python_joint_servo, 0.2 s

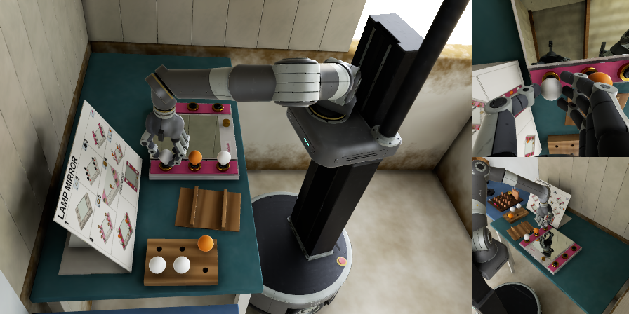R joints -43 59 -68 109 45 72 129, 572 -61 936, 0 0 -100, -92 39 0, 40, tips 0 -30 176, 30 26 177, 0 33 179, -30 26 177. Torso joints 813. Base. Camera 745 837 1923, -29 -62 -73, -94 31 11
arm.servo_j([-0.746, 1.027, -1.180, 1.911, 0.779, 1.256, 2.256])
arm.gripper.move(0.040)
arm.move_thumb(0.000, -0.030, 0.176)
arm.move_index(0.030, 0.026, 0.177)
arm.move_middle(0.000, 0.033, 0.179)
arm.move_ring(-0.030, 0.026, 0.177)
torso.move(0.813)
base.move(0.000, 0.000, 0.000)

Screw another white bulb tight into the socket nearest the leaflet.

arm.servo_j([-0.782, 1.125, -1.267, 1.909, 0.828, 1.373, 2.661])
arm.gripper.move(0.025)
arm.move_thumb(0.000, -0.028, 0.175)
arm.move_index(0.030, 0.027, 0.177)
arm.move_middle(0.000, 0.031, 0.178)
